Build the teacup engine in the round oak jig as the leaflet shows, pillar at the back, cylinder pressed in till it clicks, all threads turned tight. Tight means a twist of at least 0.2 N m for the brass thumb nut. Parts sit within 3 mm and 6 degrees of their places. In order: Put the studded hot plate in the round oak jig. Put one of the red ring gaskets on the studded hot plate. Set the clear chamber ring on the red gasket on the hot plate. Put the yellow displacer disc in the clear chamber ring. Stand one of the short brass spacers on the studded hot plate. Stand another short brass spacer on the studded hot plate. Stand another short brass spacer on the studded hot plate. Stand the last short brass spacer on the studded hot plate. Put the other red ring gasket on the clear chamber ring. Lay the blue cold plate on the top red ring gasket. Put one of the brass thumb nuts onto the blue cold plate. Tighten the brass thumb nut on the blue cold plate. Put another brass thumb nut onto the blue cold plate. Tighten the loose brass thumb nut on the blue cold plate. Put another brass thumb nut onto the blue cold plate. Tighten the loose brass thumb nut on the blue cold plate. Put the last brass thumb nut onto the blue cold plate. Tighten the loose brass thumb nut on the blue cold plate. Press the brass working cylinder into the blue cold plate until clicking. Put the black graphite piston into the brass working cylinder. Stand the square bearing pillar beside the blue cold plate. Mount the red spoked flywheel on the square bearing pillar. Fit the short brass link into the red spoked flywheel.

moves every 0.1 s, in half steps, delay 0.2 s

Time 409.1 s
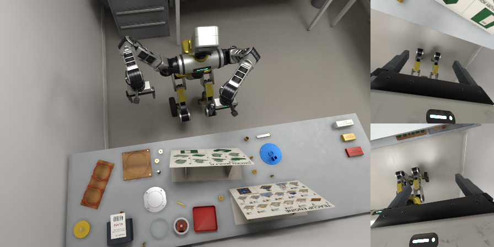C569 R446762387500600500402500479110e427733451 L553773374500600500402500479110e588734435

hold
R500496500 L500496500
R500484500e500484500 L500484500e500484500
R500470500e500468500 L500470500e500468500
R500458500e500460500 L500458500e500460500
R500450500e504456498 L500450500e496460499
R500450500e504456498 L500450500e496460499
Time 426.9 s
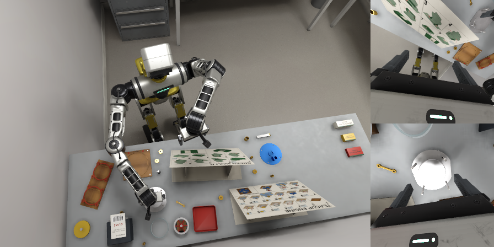C569 R460814261500600500401500484104e418758319 L511744326500600500408500460110e534705392

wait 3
R500520500
R500540500498500499500
R500556500
R500560500
R500552500
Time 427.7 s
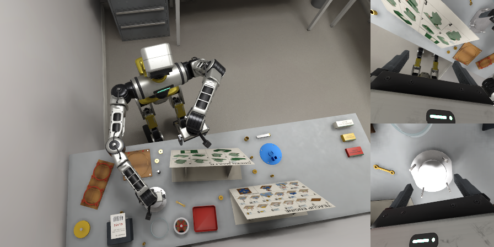C569 R460822261500600500401500484104e417762319 L511744326500600500408500460110e534705392

R500536500e506510499
R500518500
R500504500
hold
hold
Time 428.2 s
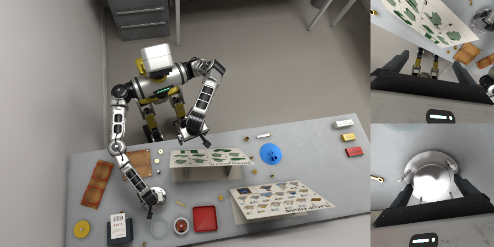C569 R460831261500600500401500484104e418765319 L511744326500600500408500460110e534705392

R500500500500500500460
R500500500500500500460
R500500500500500500460
R500500500500500500490
R500500500500500500490
R500500500500500500490
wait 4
R500474500
R496446505
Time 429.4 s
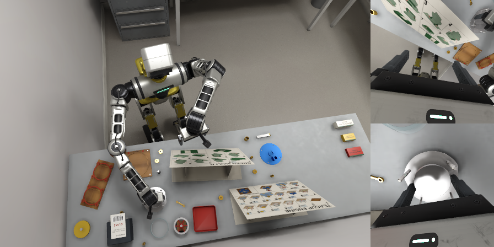C569 R460831261500600500401500484090e418765319 L511744326500600500408500460110e534705392

R489420522
R477410541
R462414561
R453428580e398460524
R445450594e399474529
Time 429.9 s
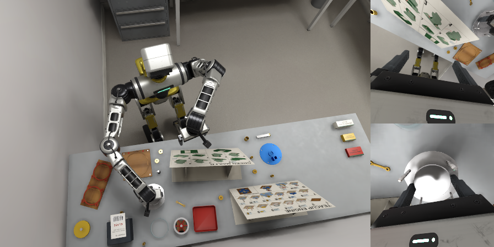C569 R455812270500600499401500484090e403756320 L511745326500600500408500460110e534705392

R441470600e400486538
R439494602
R439514602502502501500
R444536596
R451552586
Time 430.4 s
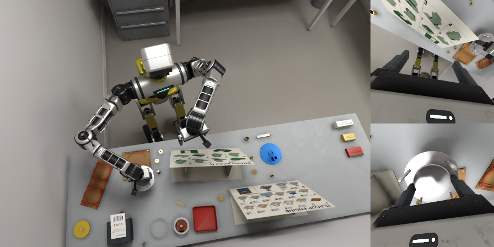C569 R439806296500600499401500484090e376754331 L511744326500600500408500460110e534705392

R464560565503500500500
R475560544
R486552522
R496538509
R499520502
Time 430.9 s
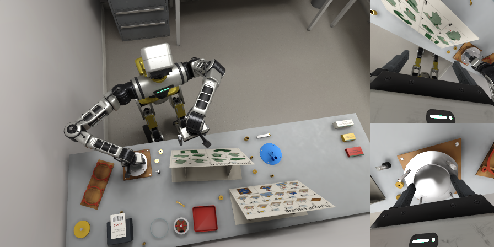C569 R431821311500600500401500484090e365760340 L511744326500600500408500460110e534705392

hold
hold
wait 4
R502498501
R502502501
R500504500
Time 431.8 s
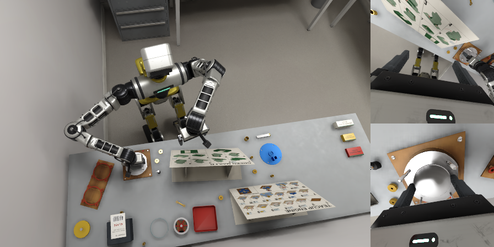C569 R430825312500600500401500485090e365761340 L511744326500600500408500460110e534705392

R500504500
R500504500
R500506500e503492500
R500508500e501496498
R500508500e500502500
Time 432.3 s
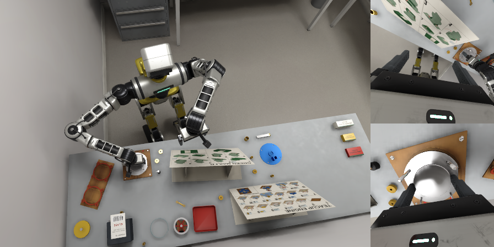C569 R430827312500600500401500484090e365761340 L511744326500600500408500460110e534705392

R499508502e500502500
hold
R500498500500500500500
hold
hold
hold
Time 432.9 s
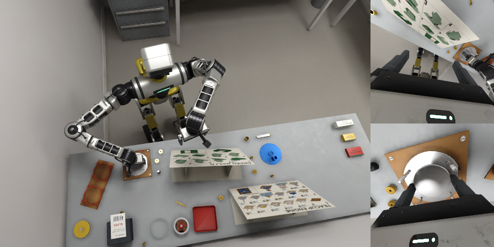C569 R431828312501600499401501484090e365761340 L511745326500600500408500460110e534705392

hold
hold
hold
R499498502
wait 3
R500500500499500502510
R500500500499500502508
hold
hold
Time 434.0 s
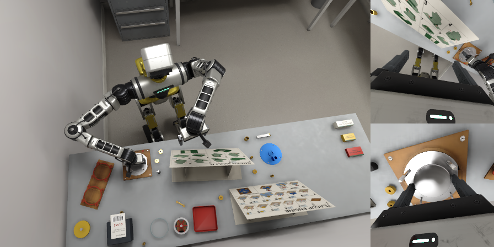C569 R430828312500600499401500484098e365761340 L511744326500600500408500460110e534705392

R500498500
R500478500
R500452500
R495424496500502500500
R487406490501506498512
R459432467502512501500
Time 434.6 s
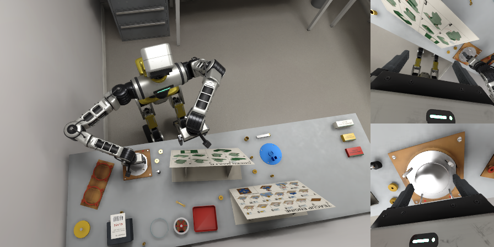C569 R430820312500600499401500485098e364759341 L511744326500600500408500460110e534705392

R426474442502514501500
R405500427500516500500
R400510426500518500500
R400514426502518501500
R402516425500518503500
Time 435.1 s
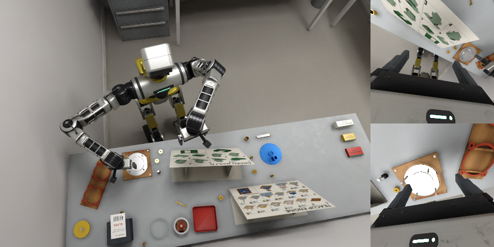C569 R413809298501600500400501497110e358759347 L511744326500600500408500460110e534705392

R402516425499518502500e506496495
R402516425499516502500
R403514426499516502500
R406516428499516502500
R422530440498514503500
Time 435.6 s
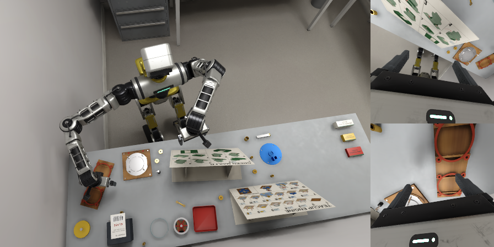C569 R386813278500600501401500513110e361759344 L511744326500600500408500460110e534705393

R445546457498512503500
R471550476499510502500
R490546490
R500528497
R500510500
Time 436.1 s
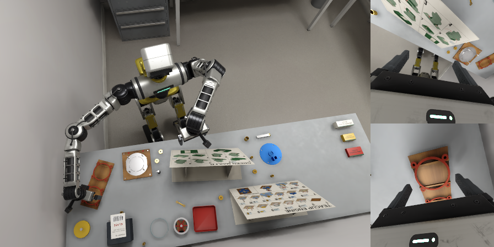C569 R371823267500600501403500525110e367762338 L511744326500600500408500460110e534705393

hold
hold
hold
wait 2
R500510500
R500522500498502499500
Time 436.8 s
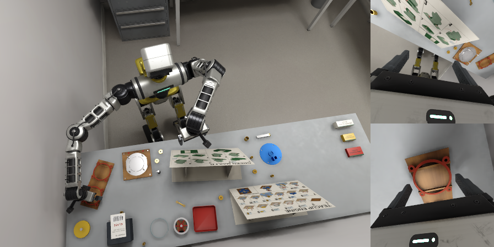C569 R371825267500600500403500525110e367762338 L511744326500600500408500460110e534705392

R500524500
R500520500
R500510500
hold
hold
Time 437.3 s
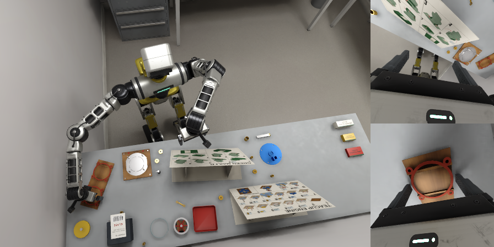C569 R371830267500600500403500526110e367764338 L511744326500600500408500460110e534705392

R500500500500500500490
hold
hold
R500500500502500501495
hold
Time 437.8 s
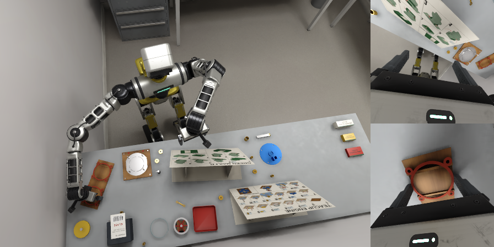C569 R371830267500600500403500526103e367764338 L511744326500600500408500460110e534705392

hold
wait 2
R505474504500496500500
R514446511500494500500e485476514 Le498500499
R536432529500490500500
R561434545501486498500
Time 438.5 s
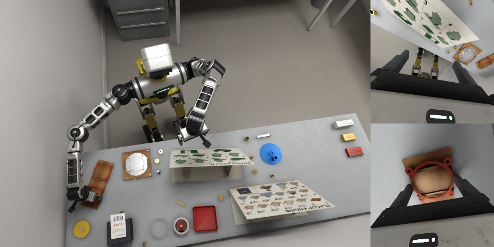C569 R372824268499600500403500523103e365762339 L511745326500600500408500460110e534705392

R580446560501484498500
R592460571500484500500
R598472575500484500500
R600480577501482498500
R601484575503482500500
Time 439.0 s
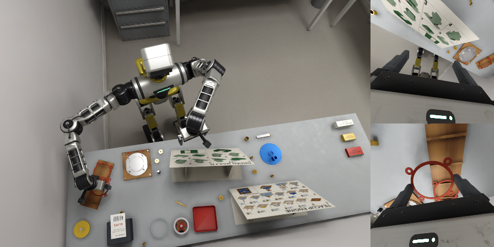C569 R391812282499600499401499510103e358759347 L511744326500600500408500460110e534705392

R603488576503484500500e509488492
R603488576501484498500
R597490574501484498500
R582506564503484500500
R566522549503486500500
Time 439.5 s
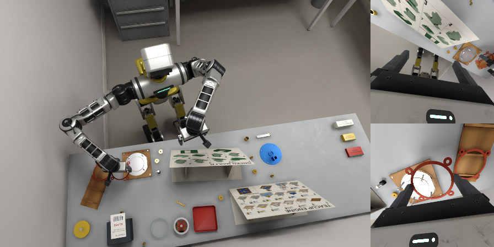C569 R418807303499600499400499494103e361757344 L511744326500600500408500460110e534705392

R540532530501492498500
R518536513501496498500
R505524504
R500508500500498500500
hold
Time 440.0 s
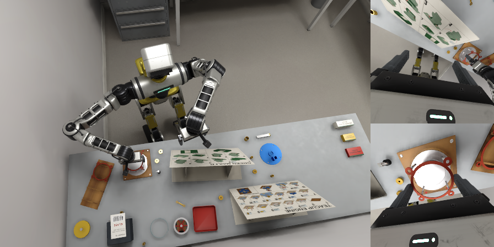C569 R430814312500600500401500486103e364758340 L511744326500600500408500460110e534705392

hold
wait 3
R501500498
R501502498500502497500
R501504498
R501506498
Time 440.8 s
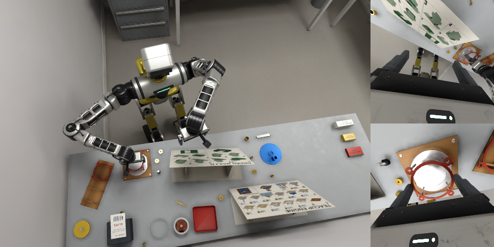C569 R431814312500600500401500486103e364758340 L511744326500600500408500460110e534705393

R500506500
R500508500
R500512500
R500512500
R500512500
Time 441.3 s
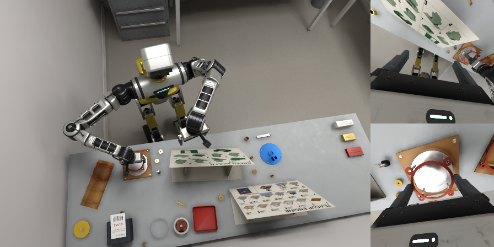C569 R431817311501600500401501486102e364759340 L511744326500600500408500460110e534705392

R500512500
R500510500
R500510500
R500512500
R500512500
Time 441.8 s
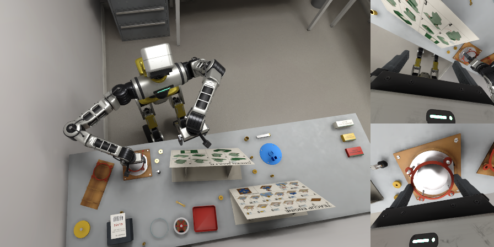C569 R431820311501600500401501486102e364760340 L511744326500600500408500460110e534705392

R500510500
R500510500
R500512500
R500512500
R500512500
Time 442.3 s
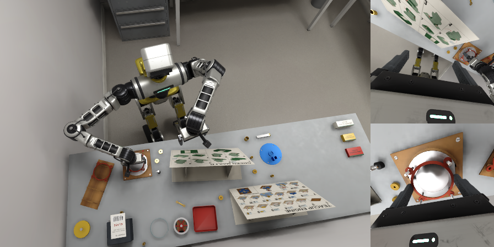C569 R431823311501600500401501486102e364760340 L511744326500600500408500460110e534705392

R500512500
R500510500
R500510500
R500512500
R500512500
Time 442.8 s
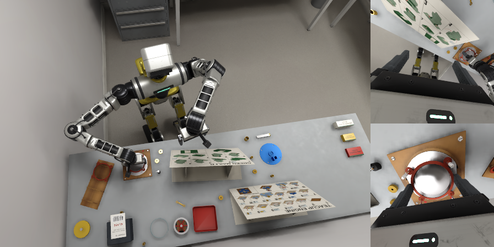C569 R431826312501600500401501486102e364761340 L511744326500600500408500460110e534705392

R501510498
R501510498e503494500
R500508500
R500506500
hold
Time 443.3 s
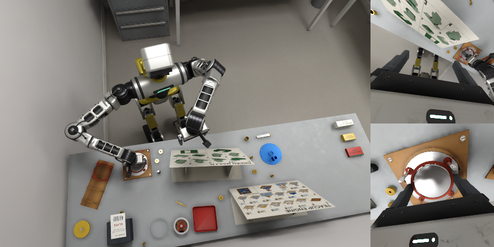C569 R431828311500600499401500486102e365761339 L511744326500600500408500460110e534705393

R500500500500500500500
hold
hold
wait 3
R500500500501500498510
hold
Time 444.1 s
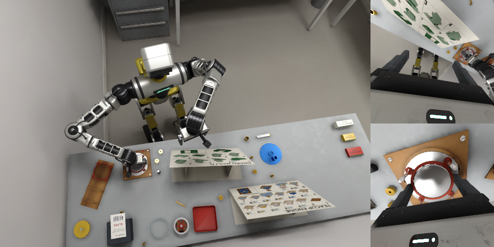C569 R431828311500600499401500486102e365761339 L511744326500600500408500460110e534705393

hold
R500502500
R500496500
R500472500
R500442500
R502412501
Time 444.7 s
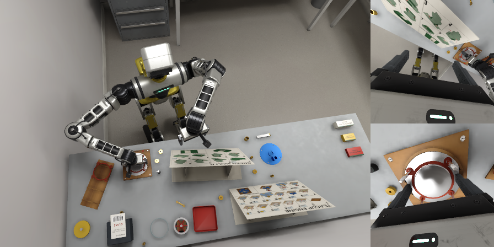C569 R431826311501600500401501486110e365760340 L511745326500600500408500460110e534705393

R506394505
R517386518
R529386529e521462485
R534390535e528454483
R535396536e533452482
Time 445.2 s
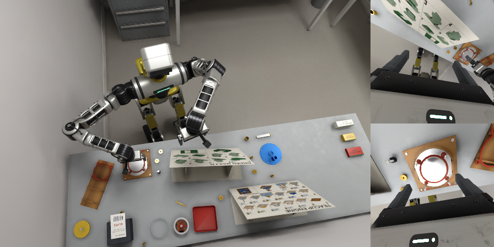C569 R433801314501600500401501486110e366753339 L511744326500600500408500460110e534705393

R533408532
R528424526
R520444520
R514462515
R507482508
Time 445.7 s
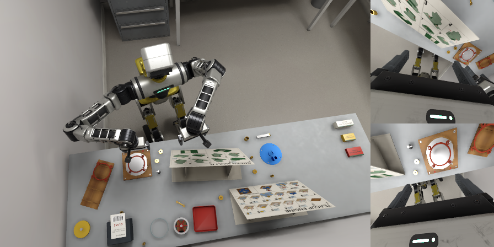C569 R442775322501600500401501486110e374742335 L511744326500600500408500460110e534705393

hold
hold
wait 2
B500500502
B500500508
B500500516
